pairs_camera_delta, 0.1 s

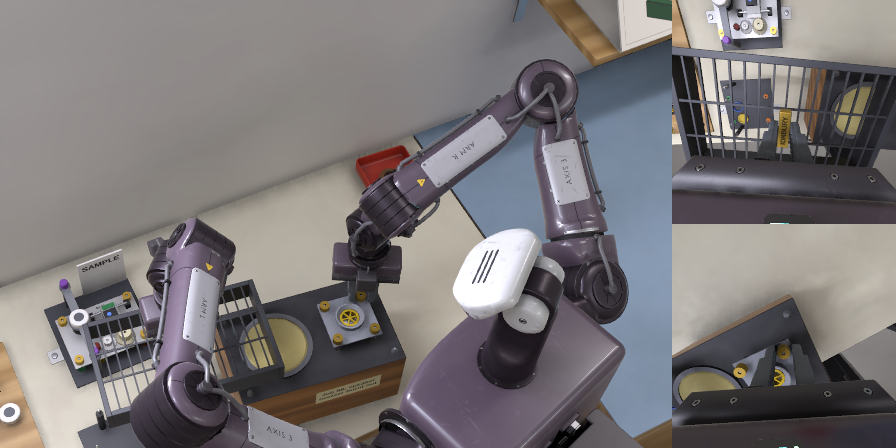R 44 119 1910, -7 57 82, 100 6 4, 21. L -241 183 1760, -6 58 82, 94 -24 24, 14. Base. Camera 1802, 7 -57 -82

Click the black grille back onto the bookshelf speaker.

R: position x=+0 y=+0 z=+1 rotation rx=-0.1 ry=+0.1 rz=-0.1 grip=-21 | L: position x=+0 y=-1 z=-1 grip=-14 | base forward=+0 left=+0 turn_left=+0.0
